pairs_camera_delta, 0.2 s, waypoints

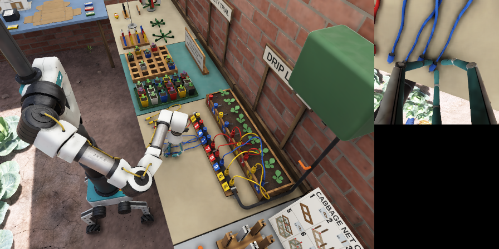R -98 169 1320, -21 64 74, 21 77 -61, 28, tips 0 -20 200, 17 11 198, -18 10 199. Base. Camera 1156, -1 -62 -79

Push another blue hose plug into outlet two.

position x=-3 y=+2 z=+3 rotation rx=+0.1 ry=-0.6 rz=+0.4 grip=-11 thumb thumb_x=+0 thumb_y=+7 thumb_z=+0 index index_x=-2 index_y=-3 index_z=+2 middle middle_x=+4 middle_y=-2 middle_z=+0 | base forward=+0 left=+0 turn_left=+0.0
